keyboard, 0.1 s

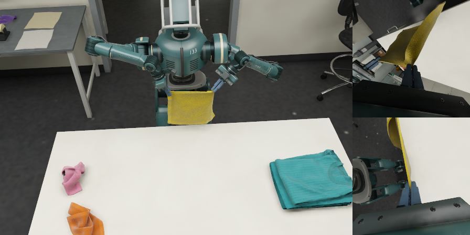R -84 1189 1352, 35 94 2, 3 1 -100, 3. L 150 1181 1362, -65 70 -29, 70 40 -59, 3. Base. Camera 2281, -3 71 70, 100 4 0

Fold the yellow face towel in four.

R> d1 r3 w3 x3 L> r3 w2 x2
